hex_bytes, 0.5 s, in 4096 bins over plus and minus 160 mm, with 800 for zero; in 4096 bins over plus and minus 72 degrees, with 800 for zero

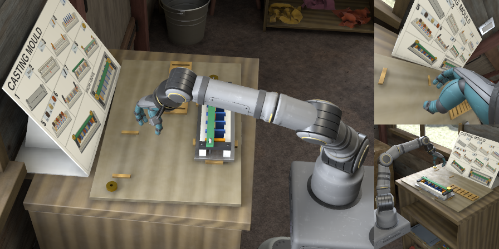R -100 1000 1053, 1 100 1, -70 0 72, 42, tips 13 12 104, 20 66 105, 5 67 105. Base. Camera 1112, -1 69 73, 100 1 0

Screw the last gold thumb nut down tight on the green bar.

D4976490480080873E7C0800800800800800800800800800800800800
